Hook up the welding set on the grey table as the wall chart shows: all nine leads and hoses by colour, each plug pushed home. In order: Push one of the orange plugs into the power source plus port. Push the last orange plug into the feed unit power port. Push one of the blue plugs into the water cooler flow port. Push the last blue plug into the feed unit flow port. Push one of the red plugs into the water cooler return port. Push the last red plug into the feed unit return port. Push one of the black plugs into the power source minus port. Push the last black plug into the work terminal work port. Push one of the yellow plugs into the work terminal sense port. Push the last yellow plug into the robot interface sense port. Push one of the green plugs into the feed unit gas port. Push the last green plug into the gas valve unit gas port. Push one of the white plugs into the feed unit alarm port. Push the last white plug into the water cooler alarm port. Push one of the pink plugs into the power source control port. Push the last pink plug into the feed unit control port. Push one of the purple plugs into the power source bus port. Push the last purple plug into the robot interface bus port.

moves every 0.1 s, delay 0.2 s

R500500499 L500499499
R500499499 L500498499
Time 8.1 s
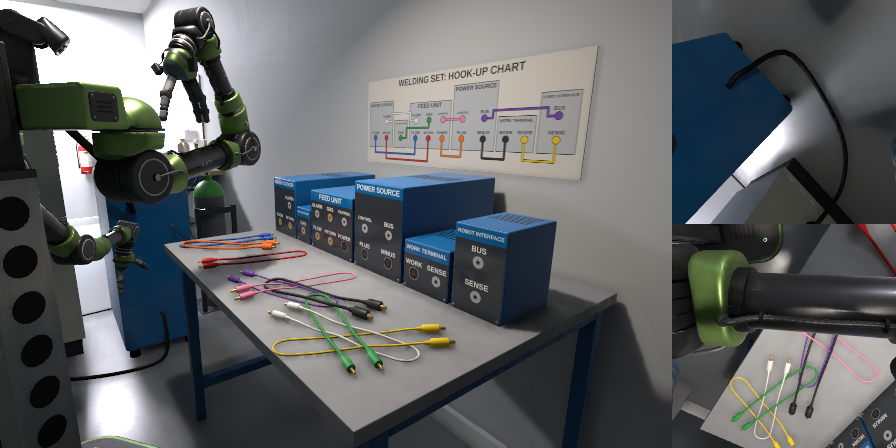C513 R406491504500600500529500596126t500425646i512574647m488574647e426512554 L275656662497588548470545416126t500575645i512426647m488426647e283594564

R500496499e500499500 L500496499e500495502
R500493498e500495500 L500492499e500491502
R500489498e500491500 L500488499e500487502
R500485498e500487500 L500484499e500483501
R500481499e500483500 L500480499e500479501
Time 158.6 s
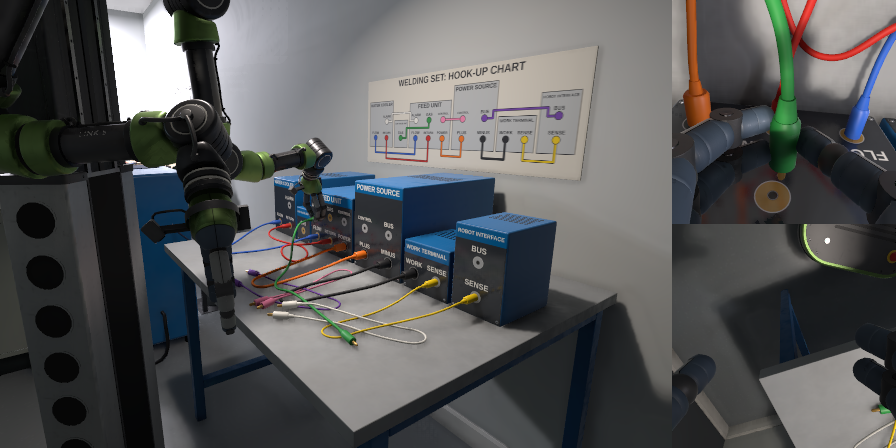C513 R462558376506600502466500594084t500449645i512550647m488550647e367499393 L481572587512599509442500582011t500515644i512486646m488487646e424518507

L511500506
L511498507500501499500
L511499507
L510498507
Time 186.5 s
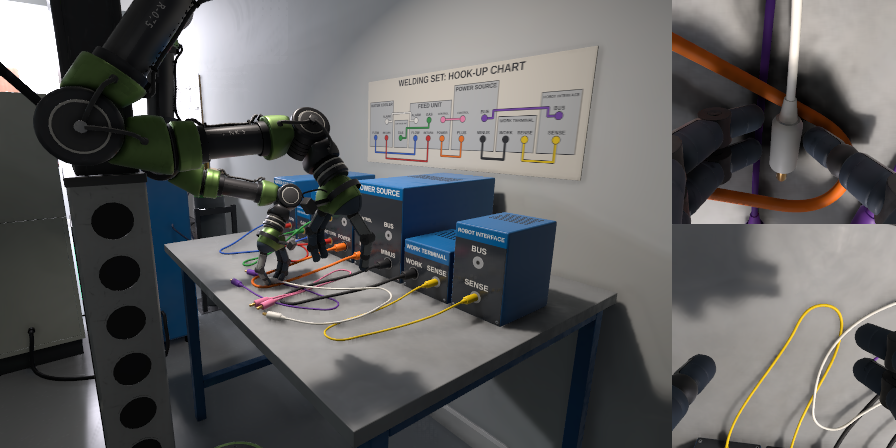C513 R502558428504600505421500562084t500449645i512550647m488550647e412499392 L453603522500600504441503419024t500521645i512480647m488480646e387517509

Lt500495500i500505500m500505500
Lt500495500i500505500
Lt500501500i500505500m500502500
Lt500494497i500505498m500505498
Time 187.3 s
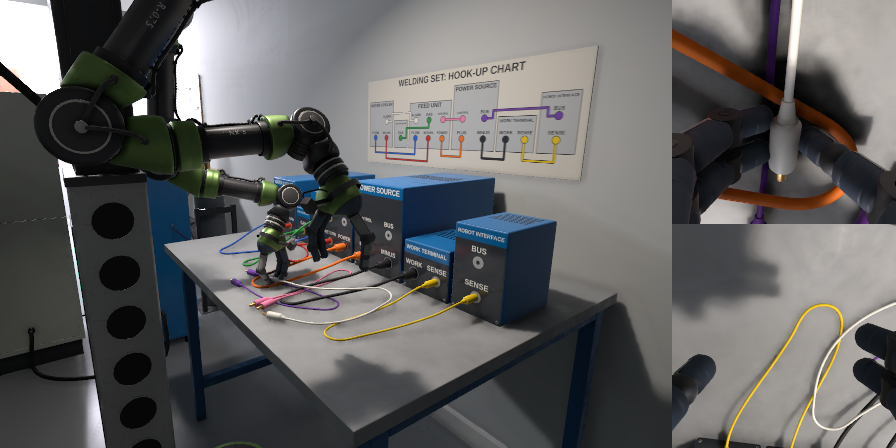C513 R502558428504600505421500562084t500449645i512550647m488550647e412499392 L454604522500600505441504419012t500515645i512485646m488486646e387517509

hold
L501480511503504494500
L502461523507509488500
L502448532511517483500
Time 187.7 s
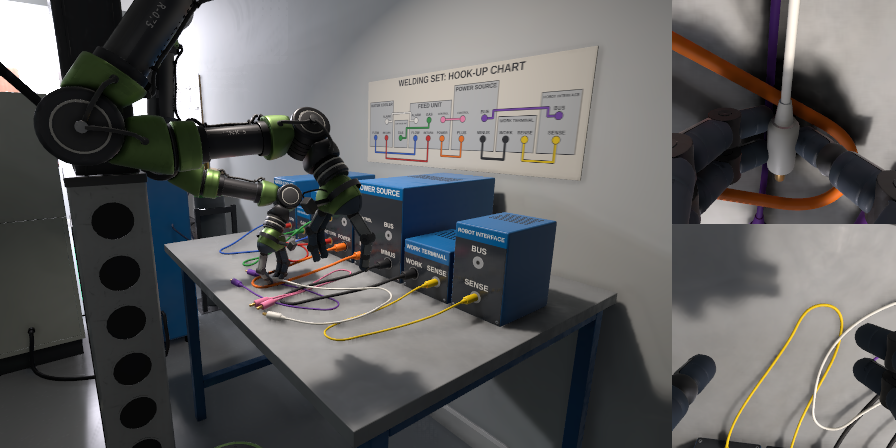C513 R502558428504600505421500562084t500449645i512550647m488550647e412499392 L454603522501600505441504419011t500514644i512485646m488486646e386517508

L499449535514524483500
L495457537516530487500
L491466539517534493500
L487475539516536500500
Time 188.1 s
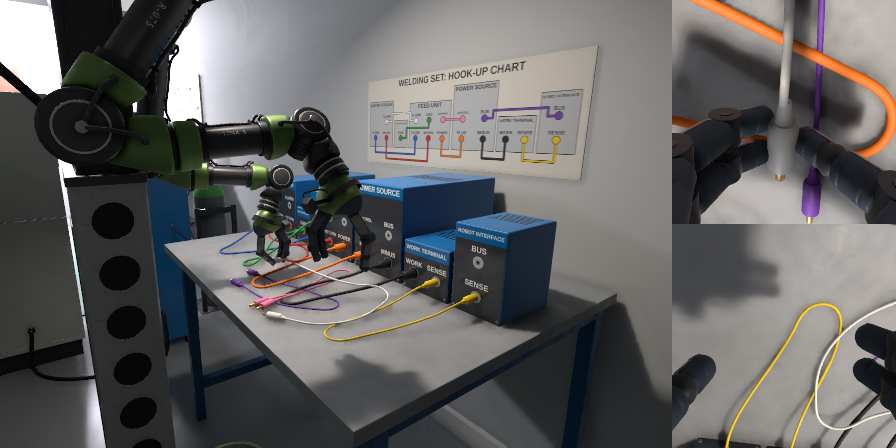C513 R502558428504600505421500562084t500449645i512550647m488550647e412499392 L455587533522597515428526436011t500514644i512485646m488486646e376515502

L483481539515536506500
L479484539513536512500
L477484540511536516500
L478483545507536519500
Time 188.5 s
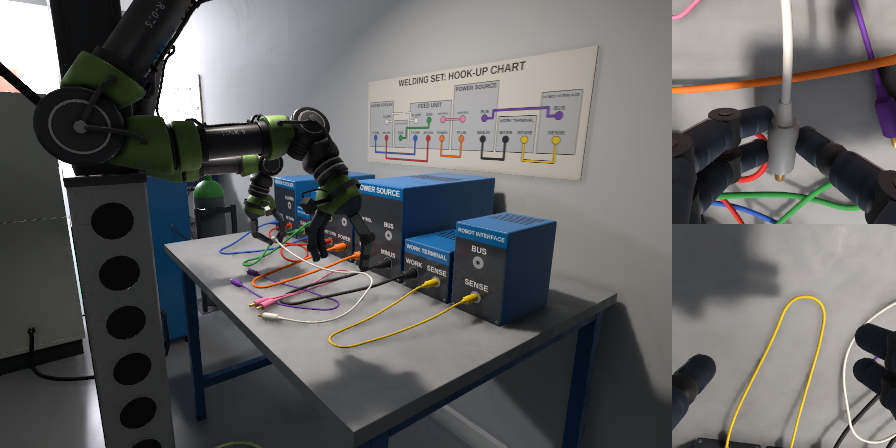C513 R502558428504600505421500562084t500449645i512550647m488550647e412499392 L450578547530593520409534476011t500514644i512485646m488486646e374514499

L482483550503534522500
L494484556499533521500
L508485560497532519500
L522487560498533513500
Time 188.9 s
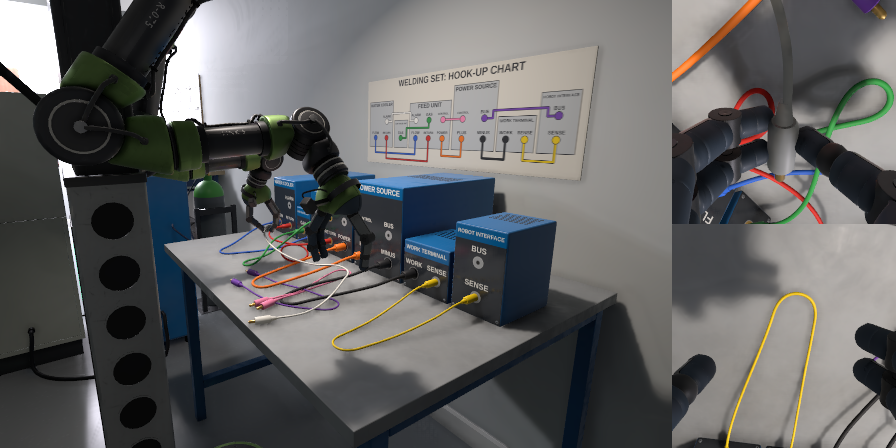C513 R502558428504600505421500562084t500449645i512550647m488550647e412499392 L443573562517597516403514519011t500514644i512485646m488486646e383516500

L531490557500535507500
L537493555502536503500
L540496553503534500500
L541501548503529499500
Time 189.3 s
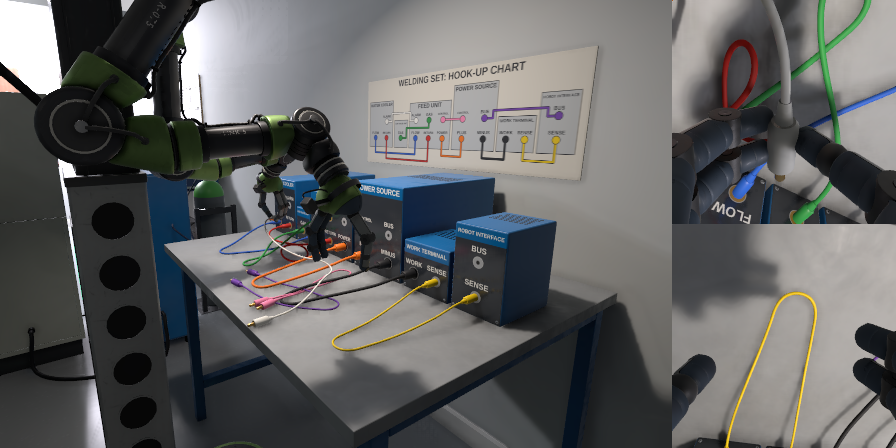C513 R502558429503600505421500562084t500449645i512550647m488550647e412499392 L450569582508599508417502556011t500514644i512485646m488486646e397518511

L539507542503523499500
L534511532502514499500
L528512523
L518509513
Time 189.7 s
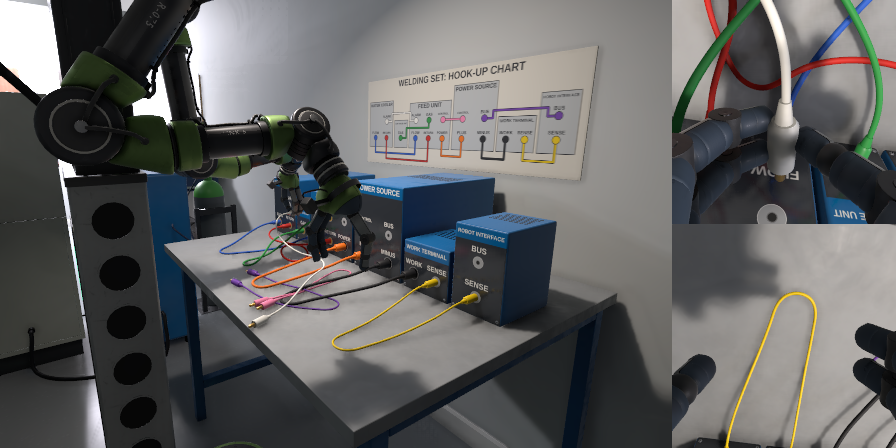C513 R502558428504600505421500562084t500449645i512550647m488550647e412499392 L464570599511599507440501580011t500514644i512485646m488486646e408517521

hold
hold
hold
hold
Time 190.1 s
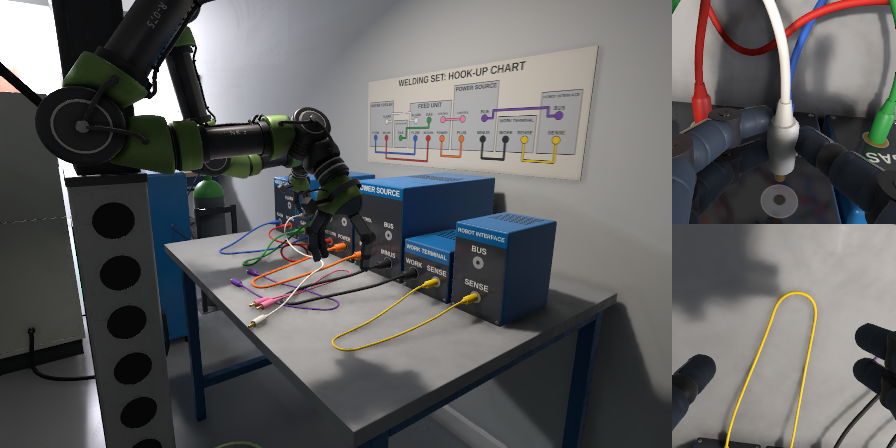C513 R502558429503600505421500562084t500449645i512550647m488550647e412499392 L470573603511599508443500582011t500514644i512485646m488486646e411517524

hold
L502499502502501498500
L504499505503503497500
L505499507503503496500
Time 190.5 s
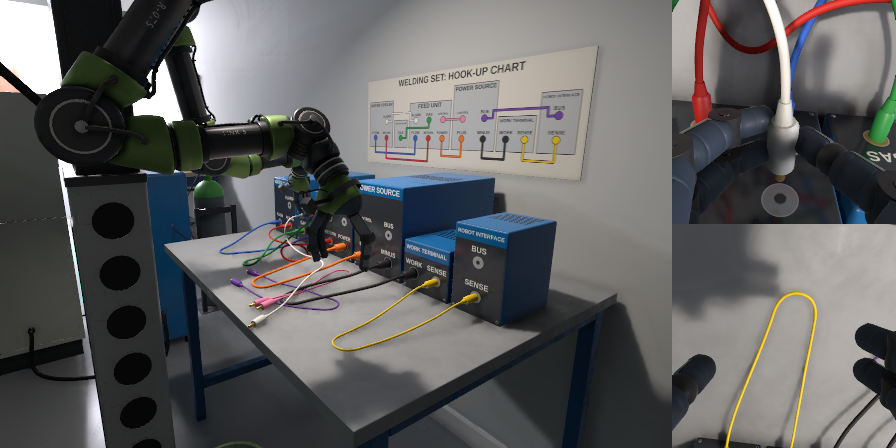C513 R502558428504600505421500562084t500449645i512550647m488550647e412499392 L470573603512599508443500582011t500514644i512485646m488486646e411517524

L506498507502503497500
L508498507502502498500
L509498507
L510499507
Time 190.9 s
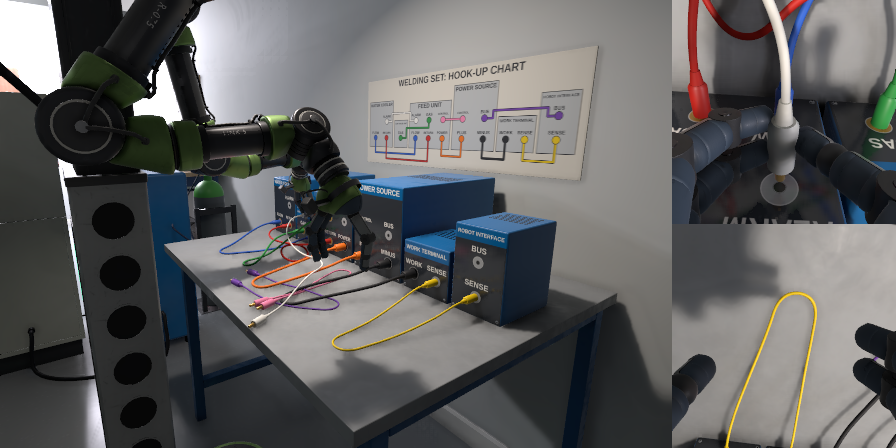C513 R502558429504600505421500562084t500449645i512550647m488550647e412499392 L472573606516598511446500584011t500514644i512485646m488486646e411516525

L510499506
L511498507
L510498507
L510497506
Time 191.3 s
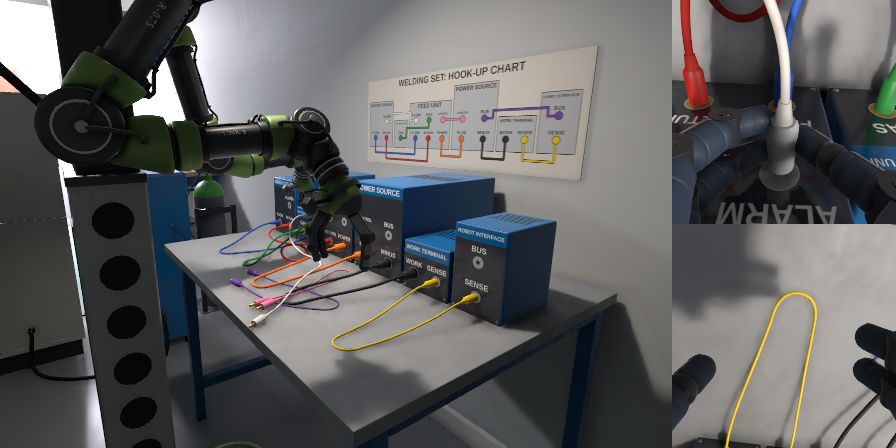C513 R502558428504600505421500562084t500449645i512550647m488550647e412499392 L475573608516598511446499584011t500513644i512485646m488485646e414516527

L509496506
L507497505
L506498505
hold
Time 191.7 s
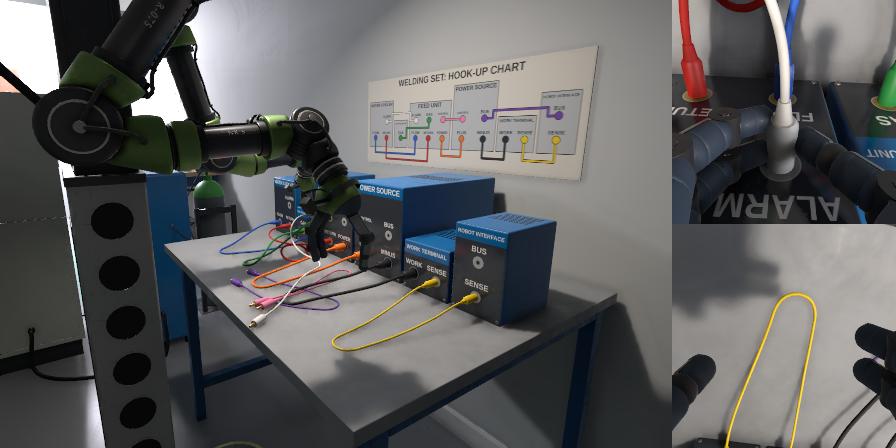C513 R502558428504600505421500561084t500449645i512550647m488550647e412499392 L476573609516598511446499584011t500513644i512485646m488485646e415515528

L506498504
L503498502
L499498499
L497498498
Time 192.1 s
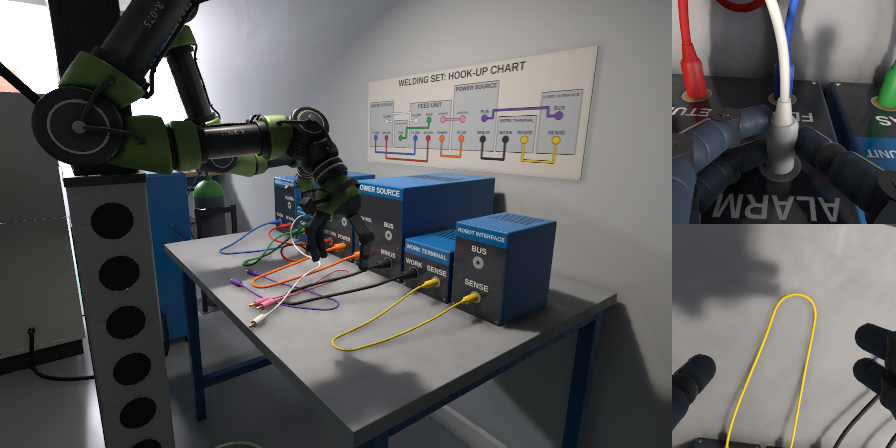C513 R502558428504600505421500562084t500449645i512550647m488550647e412499392 L476573609516598511446499584011t500513644i512485646m488485646e415515528

L497498497
L497498497
hold
hold
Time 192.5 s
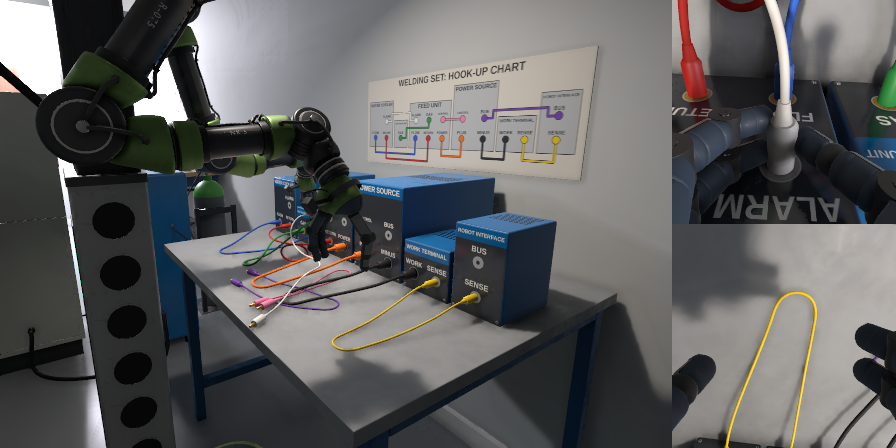C513 R502558429503600505421500562084t500449645i512550647m488550647e412499392 L476573609517598512446499584011t500513644i512485646m488485646e414516527

L499498499
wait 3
L498499498t500479490i500519492m500519492
L497499498t500491496i500508497m500508497
L496499497t500501500i500499500m500499500
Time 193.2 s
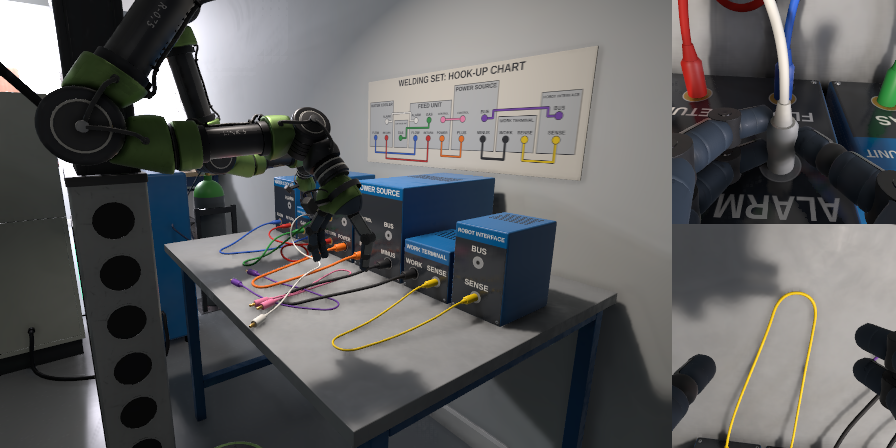C513 R502558429503600505421500562084t500449645i512550647m488550647e412499392 L476573609517598512446499584011t500514644i512485646m488485646e414516527

Lt500502500i500498500m500498500
Lt500503500i500497500m500497500
Lt500503500i500497500m500497500
Lt500508501i500493500m500492500
Lt500508501i500493500m500493500
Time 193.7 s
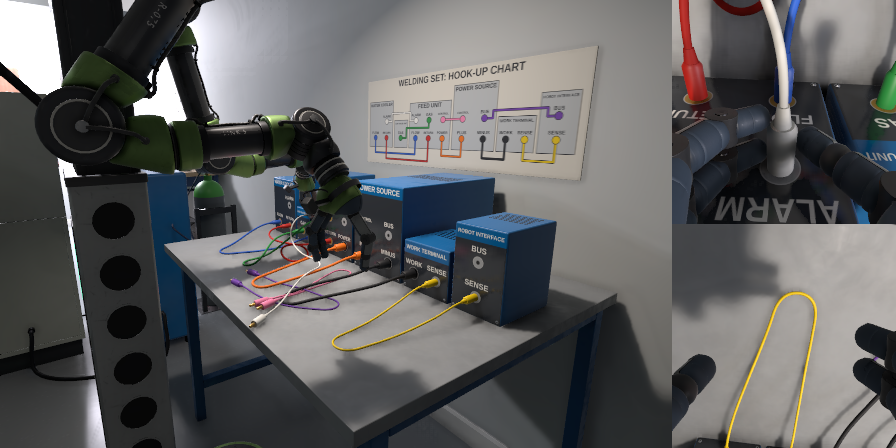C513 R502558428504600505421500562084t500449645i512550647m488550647e412499392 L475573608517598512446499584017t500517644i512482647m488482647e413516527

Li500495500
Lt500503500
Lt500502500
hold
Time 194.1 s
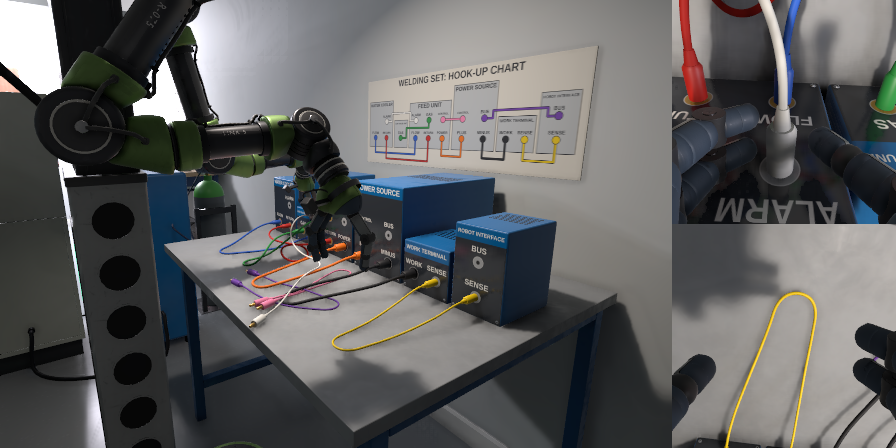C513 R502558429503600505421500562084t500449645i512550647m488550647e412499392 L475573608517598511446499584032t500525645i512476647m488475647e413516527

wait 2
L499498499
L492490493
L484479485
L477472470500504500500
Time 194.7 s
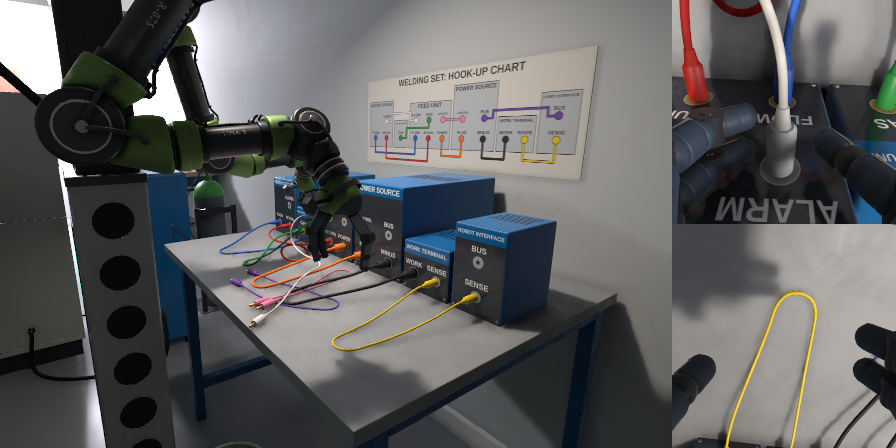C513 R502558429503600505421500562084t500449645i512550647m488550647e412499392 L474572608517598511446499584034t500526645i512475647m488475647e413516526

L475472454499511500500
L479479441499518500500
L484488433499524500500
L489496430499528500500
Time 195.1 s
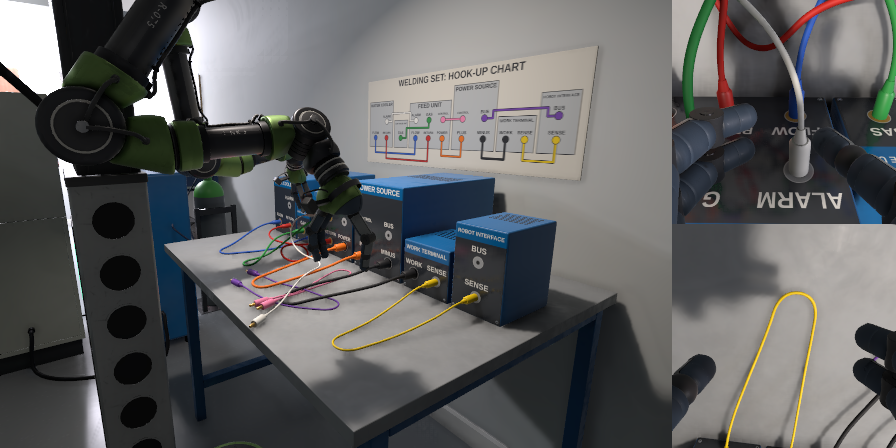C513 R502558429503600505421500562084t500449645i512550647m488550647e412499392 L467563594518598509455500589034t500526645i512475647m488475647e402518515

L492500430499530501500
L493501431499532501500
L494501432499534500500
L494502432499535500500
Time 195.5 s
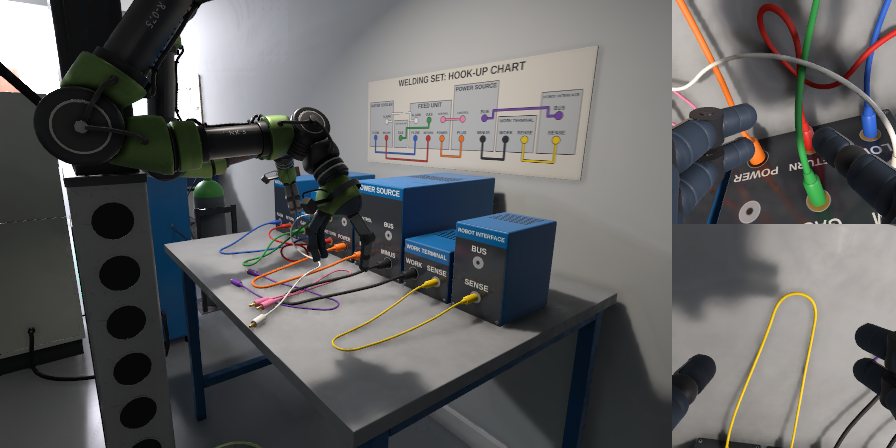C513 R502558428504600505421500562084t500449645i512550647m488550647e412499392 L464562570518598503489500599034t500526645i512475647m488475647e385517503

L494502433499536500500
L494502434499536500500
L494502434498537501500
L495502435498537501500
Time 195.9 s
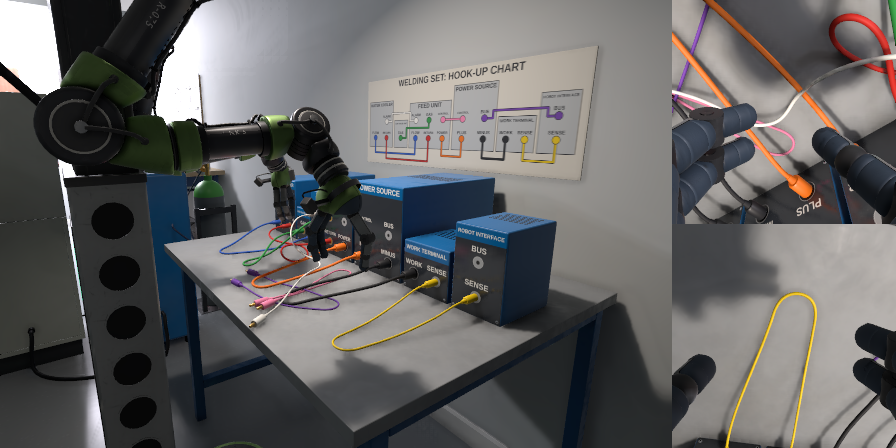C513 R502558428504600505421500562084t500449645i512550647m488550647e412499392 L462562546517598495531500595034t500526645i512475647m488475647e368512500

L495502435499538501500
L495502435499538500500
L495502434499538500500
L495502434499537501500
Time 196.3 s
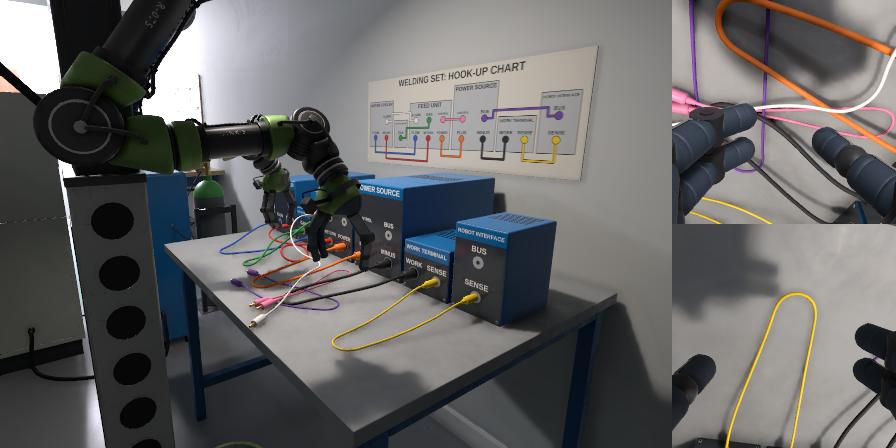C513 R502558428504600505421500562084t500449645i512550647m488550647e412499392 L460563523511599488569501572034t500526645i512475647m488475647e356508508

L495502433499537501500
L495502432499537501500
L495503432499536501500
L495506431499535501500
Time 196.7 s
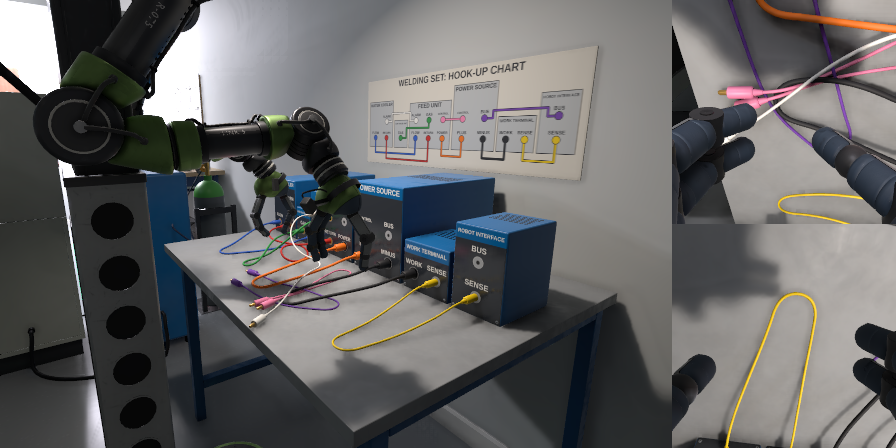C513 R502558428504600505421500562084t500449645i512550647m488550647e412499392 L458563500504599485594502535034t500526645i512475647m488475647e356507523

L495511432499534501500
L495524437499533501500
L496538445499531501500
L496548458499527501500
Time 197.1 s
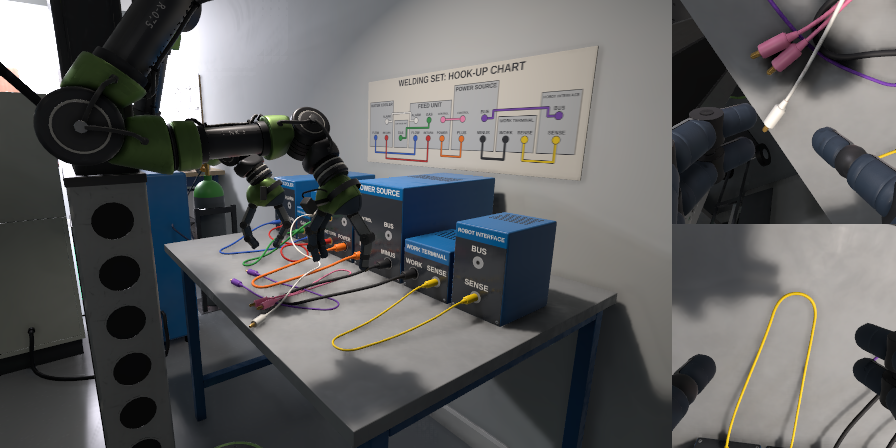C513 R502558428504600505421500562084t500449645i512550647m488550647e412499392 L456567477497599485600503495034t500526645i512475647m488475647e367511532

L497552470499523501500
L498547481499518501500
L499539487499513500500
L500526492
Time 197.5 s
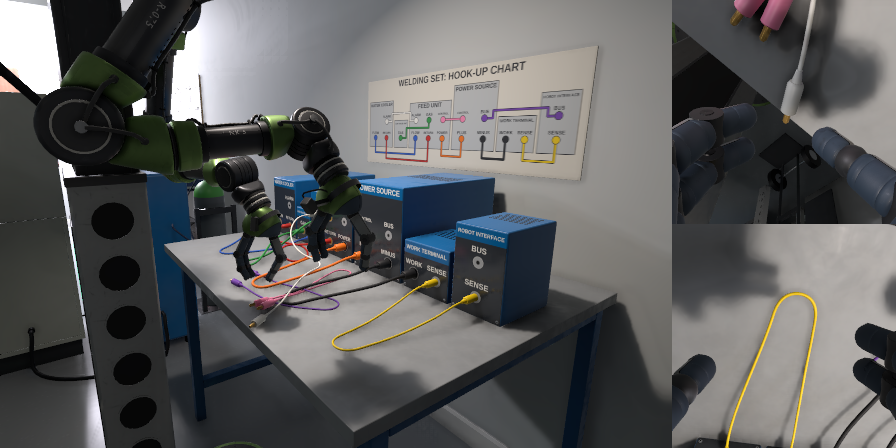C513 R502558428504600505421500562084t500449645i512550647m488550647e412499392 L455584465491599487594504466034t500526645i512475647m488475647e376514530

L500513496500503500500
L500504499500501500500
hold
hold
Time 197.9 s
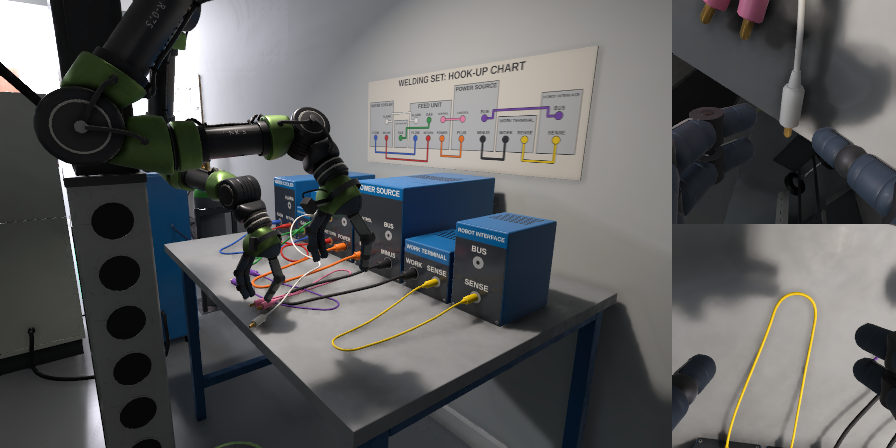C513 R502558428504600505421500562084t500449645i512550647m488550647e412499392 L455590463490599488591504460034t500526645i512475647m488475647e378514528

hold
L500500500
hold
hold
L501501501
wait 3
L500509497t500498500i500503500m500503500
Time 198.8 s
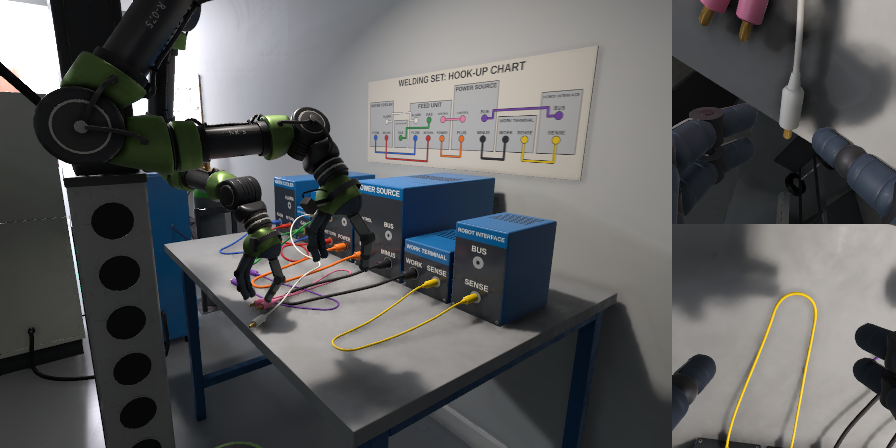C513 R502558428504600505421500562084t500449645i512550647m488550647e412499392 L455591464490599487591504460034t500526645i512475647m488475647e378514528

L500519495501501499500i500503499m500503499
L500526495502501499500t500489497i500509498m500509498
L500528496t500498500i500502500m500502500
L500525497t500490497i500508498m500508498
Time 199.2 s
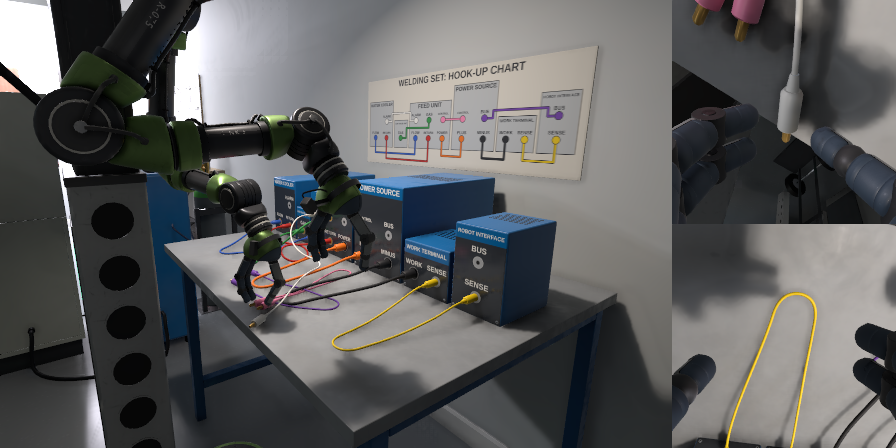C513 R502558428504600505421500562084t500449645i512550647m488550647e412499392 L455594463491599488591504459029t500524645i512478646m488477646e380515527

L500520499t500503502i500498501m500498501
L500512500
Lt500505502
hold
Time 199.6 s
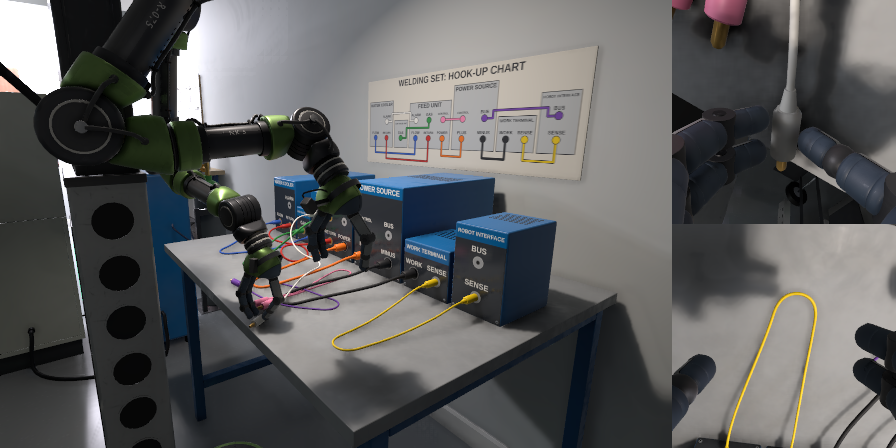C513 R502558428504600505421500562084t500449645i512550647m488550647e412499392 L455603462491599489591504459020t500519644i512482646m488482646e382516526

hold
Lt500496500i500504500m500504500
Lt500495500i500505500m500505500
Lt500495500i500505500m500505500
Lt500495500i500505500m500505500
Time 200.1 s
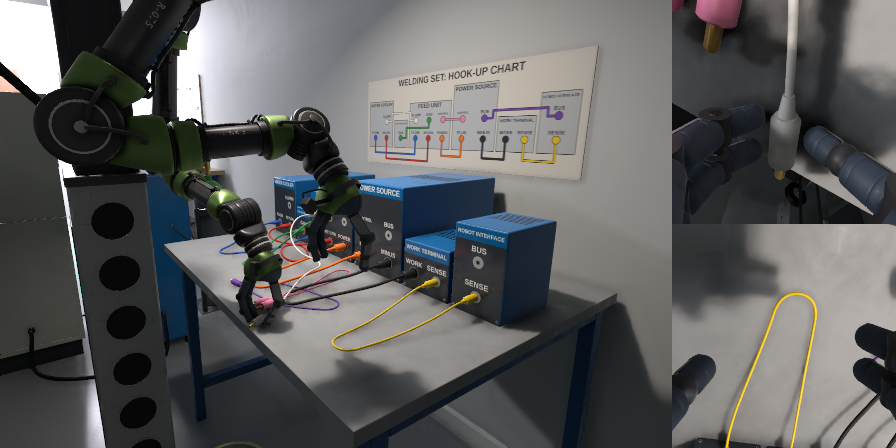C513 R502558428504600505421500562084t500449645i512550647m488550647e412499392 L456603462491599489591504459020t500519645i512482647m488482647e382516526

Lt500495500i500505500m500505500
Lt500500499i500500499m500502500
Lt500490496i500508497m500507497
Lt500480490i500515493m500515493
Lt500473485i500521490m500520490
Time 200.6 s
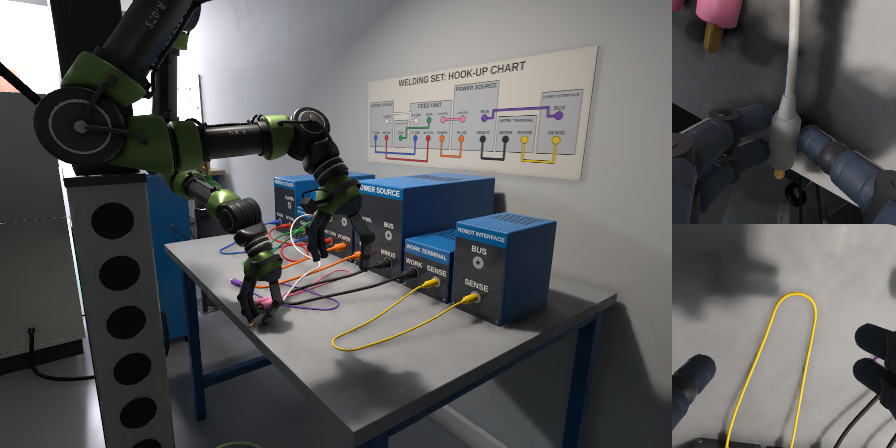C513 R502558428504600505421500562084t500449645i512550647m488550647e412499392 L455603462491599489591504459015t500517646i512484647m488485647e382516526

L500500500t500475487i500521491
Lm500520491
hold
hold
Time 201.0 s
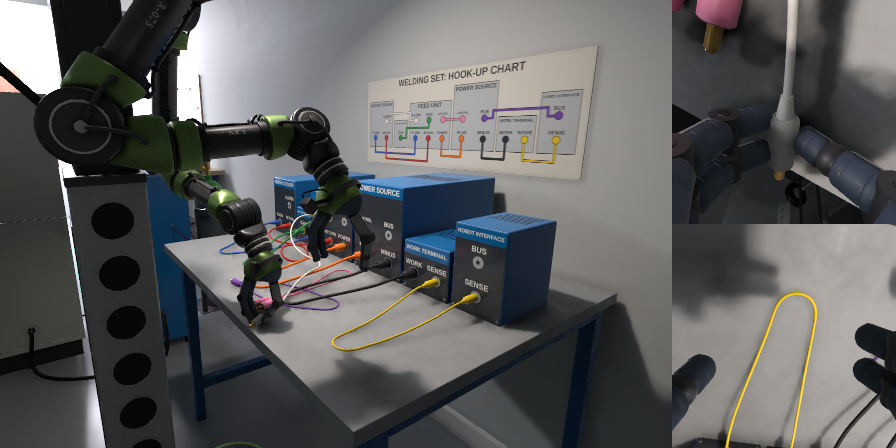C513 R502558428504600505421500562084t500449645i512550647m488550647e412499392 L455604462491599489591504459011t500514644i512485646m488486646e382516526

L499484505500498500500
L499467511500495500500
L498448517500491500500
L498438520500486500500
L499432524500482500500
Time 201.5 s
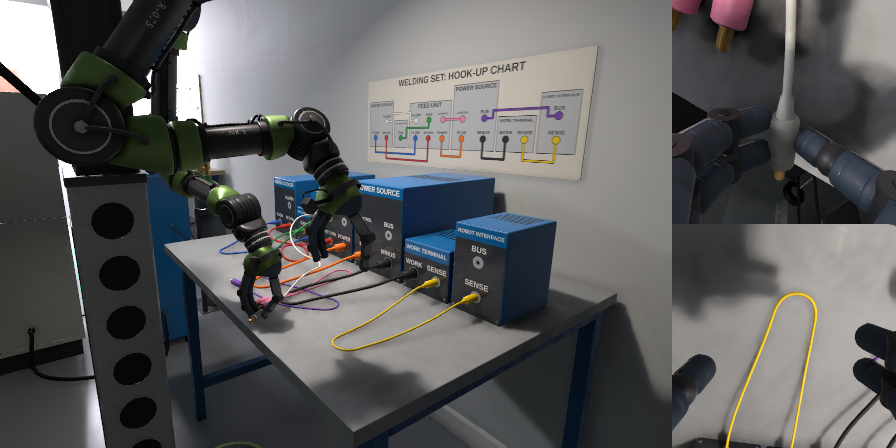C513 R502558428504600505421500562084t500449645i512550647m488550647e412499392 L455597464492599489593504462011t500514644i512485646m488486646e378514528

L501432529500480500500
L507441539500478500500
L515453549500477500500
L523471559501476500500
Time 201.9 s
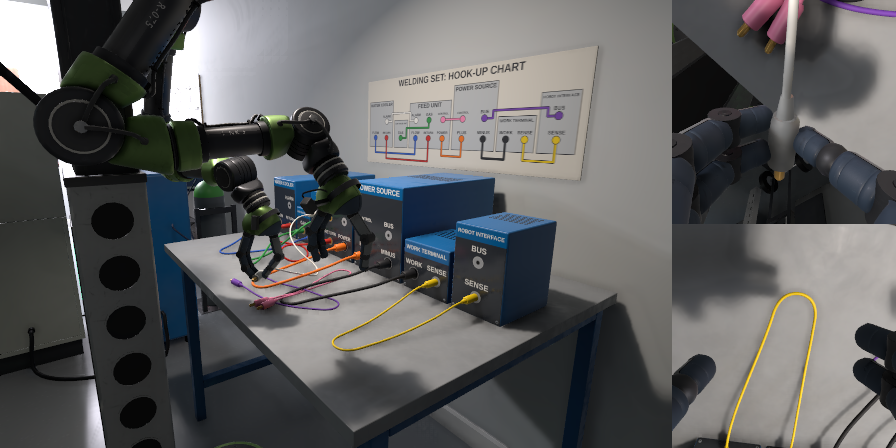C513 R502558428504600505421500562084t500449645i512550647m488550647e412499392 L455574473495599487598503482011t500514644i512485646m488486646e369511532

L528486565501475500500
L531495568501473500500
L532499569501472499500
L532500569501472499500
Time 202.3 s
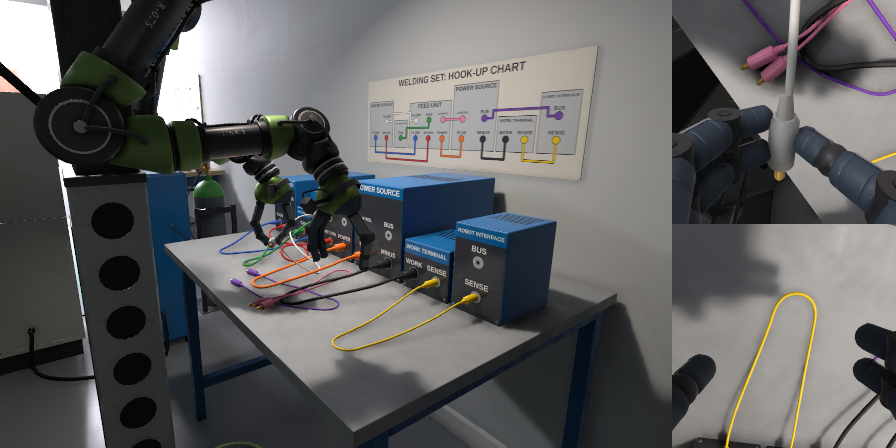C513 R502558428504600505421500562084t500449645i512550647m488550647e412499392 L463564493499599485599503512011t500514644i512485646m488486646e364511520

L532501569501472500500
L532501568501471500500
L531501569502471500500
L525500570502470500500
